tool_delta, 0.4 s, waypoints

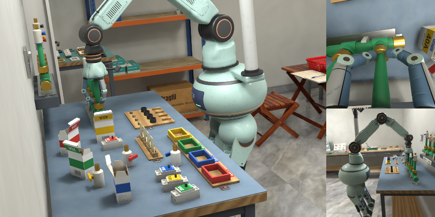R -290 459 1618, -1 100 0, -36 -1 -93, 24, tips 0 -18 146, 19 8 146, -17 13 146. Base. Camera 574, -2 30 95, 100 8 0

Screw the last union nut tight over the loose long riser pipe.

R499499503501499602484t500508496i486495494m513490493 B500500500
